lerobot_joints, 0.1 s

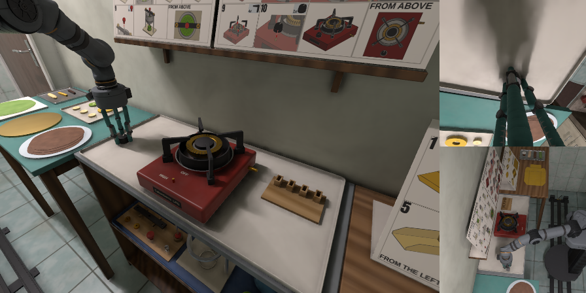R joints -57 35 77 52 -16 59 36, 598 314 21, 0 -1 -100, -50 -87 1, 36. Torso joints 831. Base. Camera 250 -372 434, 69 46 -56, 56 -83 0
{"j1.pos": -57.4, "j2.pos": 35.5, "j3.pos": 77.3, "j4.pos": 52.2, "j5.pos": -16.3, "j6.pos": 59.4, "j7.pos": 36.0, "grip.pos": 28, "t1.pos": 830.8, "forward.pos": 0.0, "left.pos": 0.0, "turn_left.pos": 0.0}

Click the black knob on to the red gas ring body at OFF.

{"j1.pos": -57.6, "j2.pos": 35.7, "j3.pos": 76.7, "j4.pos": 52.6, "j5.pos": -16.3, "j6.pos": 59.5, "j7.pos": 35.9, "grip.pos": 0, "t1.pos": 830.8, "forward.pos": 0.0, "left.pos": -0.1, "turn_left.pos": 0.0}
